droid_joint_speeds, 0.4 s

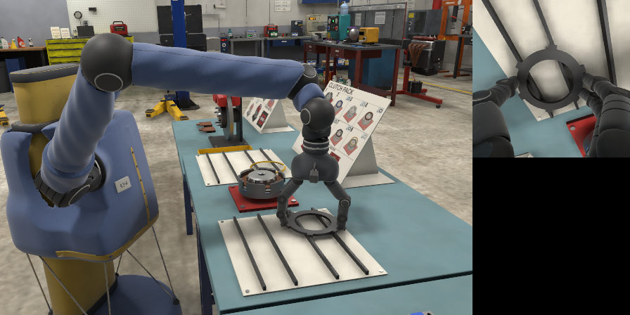R joints 140 23 -139 84 -72 47 -45, 843 -261 866, -1 0 -100, -100 -5 1, 114, tips 0 -70 177, 15 66 178, -15 66 178. Torso joints 274. Base. Camera 960 -1171 1340, -31 90 -32, 95 32 -3

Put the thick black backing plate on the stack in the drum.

[0.18, -0.12, -0.06, -0.01, -0.09, 0.22, -0.29, 0.35, 0.000, 0.000, 0.000, 0.000, 0.000, 0.000, 0.000, 0.000, 0.000, -0.001, 0.000, 0.000, 0.000]
